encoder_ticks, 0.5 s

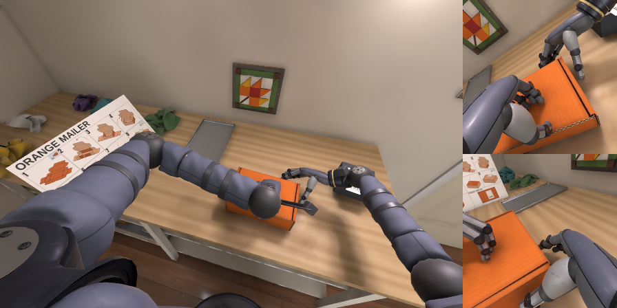R joints 48 18 -51 48 106 -68 -28, 564 -40 53, -54 51 -67, 69 72 0, 96, tips 15 -12 123, 22 92 127, 4 106 125, -13 106 121, -28 104 102. L joints 66 25 -99 116 23 -87 106, 459 14 90, 4 -10 -99, -99 -12 -3, 39, tips 16 -24 123, 21 -75 125, 4 -83 125, -13 -80 122, -28 -82 109. Torso joints 768. Base. Camera 124 29 660, 63 25 -73, 37 -93 0
2597,2256,1465,2596,3256,1279,1728,96,15,-12,123,22,92,127,4,106,125,-13,106,121,-28,104,102,2802,2327,927,3366,2312,1055,3258,39,16,-24,123,21,-75,125,4,-83,125,-13,-80,122,-28,-82,109,768,0,0,2048

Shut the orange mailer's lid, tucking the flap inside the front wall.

2599,2255,1465,2594,3256,1278,1728,96,15,-12,123,21,105,125,4,107,125,-13,106,121,-28,104,103,2798,2332,928,3366,2317,1063,3257,63,15,-6,124,21,-85,126,4,-85,126,-13,-84,122,-28,-86,109,768,0,0,2048
